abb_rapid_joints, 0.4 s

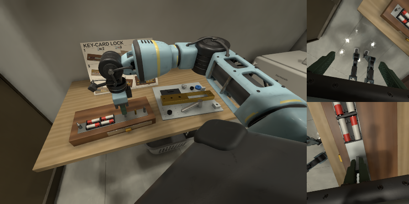R joints 129 36 -97 98 -84 87 -7, 531 -168 88, 0 0 -100, 93 -37 0, 7. L joints 153 39 -88 113 -59 100 -103, 404 154 283, 0 0 -100, 0 -100 0, 110. Torso joints 344. Base. Head -40 43. Camera 198 -54 449, 55 -47 -69, -65 -76 0
T_ROB_R: MoveAbsJ [129.4,36.2,-97.2,98.4,-84.1,86.6,-6.8], vmax, fine, tool0;
T_ROB_R: g_MoveTo 7.1;
T_ROB_L: MoveAbsJ [153.1,39.3,-88.0,112.6,-58.5,100.3,-103.3], vmax, fine, tool0;
T_ROB_L: g_MoveTo 110.0;
Set_torso [343.7];
Set_base [0.0,0.0,0.0];
Set_head [-40.5,43.3];

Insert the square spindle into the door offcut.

T_ROB_R: MoveAbsJ [127.7,36.4,-97.9,98.7,-85.8,84.9,-6.8], vmax, fine, tool0;
T_ROB_R: g_MoveTo 0.0;
Set_base [0.0,-0.1,0.0];
